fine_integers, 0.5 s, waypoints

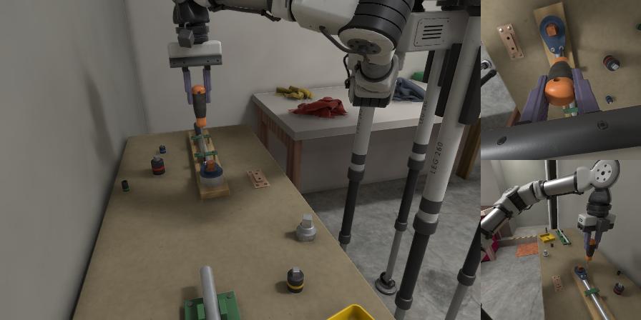R 698 -13 219, 0 2 -100, 100 -8 0, 29. Camera 799 677 392, -24 -87 -44, -96 29 -4
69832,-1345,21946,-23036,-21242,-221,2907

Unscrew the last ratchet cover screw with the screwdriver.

69797,-230,25751,-23098,-21362,75,2707
